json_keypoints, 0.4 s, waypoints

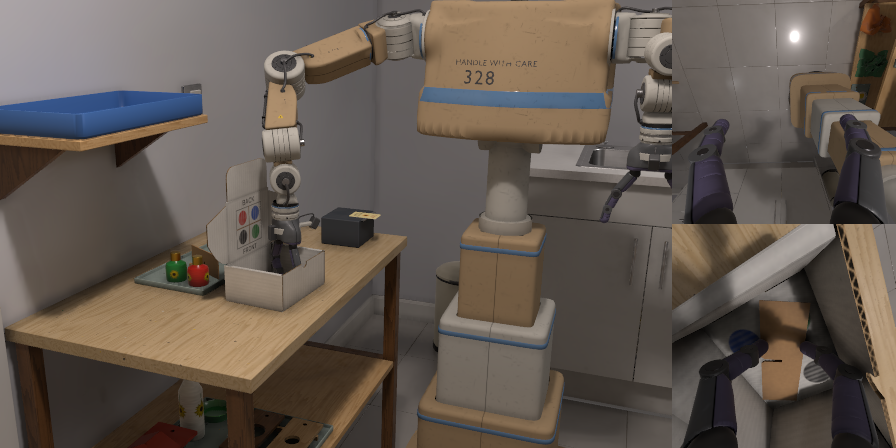R 358 -419 21, 0 0 -100, 57 82 0, 36, tips 0 -26 146, 0 26 147. L 279 300 217, 0 0 -100, 0 -100 0, 126, tips 0 75 146, 0 -74 147. Base. Camera 1704 236 574, -89 -36 -27, -37 93 0
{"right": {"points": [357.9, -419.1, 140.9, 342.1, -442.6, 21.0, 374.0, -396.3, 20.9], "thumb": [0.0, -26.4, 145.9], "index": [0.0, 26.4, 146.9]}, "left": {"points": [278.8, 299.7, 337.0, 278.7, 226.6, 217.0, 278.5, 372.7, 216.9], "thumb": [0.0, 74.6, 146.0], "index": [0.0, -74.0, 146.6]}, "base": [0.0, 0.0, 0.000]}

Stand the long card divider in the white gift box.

{"right": {"points": [357.8, -418.8, 146.4, 346.2, -436.1, 26.4, 369.6, -402.1, 26.4], "thumb": [0.0, -19.4, 144.0], "index": [0.0, 16.3, 144.3]}, "left": {"points": [278.5, 299.7, 337.0, 278.6, 226.5, 217.1, 278.4, 372.6, 216.9]}, "base": [-0.2, -0.1, 0.000]}
